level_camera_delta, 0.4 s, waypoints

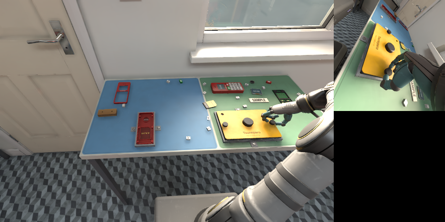R 406 505 390, 0 100 0, -91 0 40, 12, tips 15 22 91, 15 57 92, 5 37 62. Base. Head -3 48. Camera 1327, 0 74 67, 100 0 0

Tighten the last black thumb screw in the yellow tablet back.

R499500499500397500501t500500500m500500500 B500500500 E499500
